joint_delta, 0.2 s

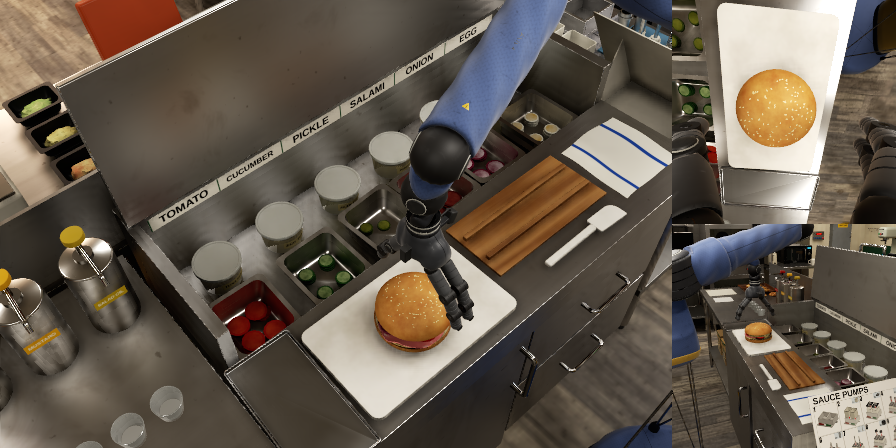R joints 106 0 -109 95 -69 14 23, 675 209 257, -1 0 -100, -95 30 1, 152, tips 0 -107 168, 15 104 169, -15 105 169. Torso joints 787. Base. Camera 342 898 1369, 39 -51 -77, -84 -53 -7

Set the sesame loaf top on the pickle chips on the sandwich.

R529504509533501521529500t500501500i500501500m500500500
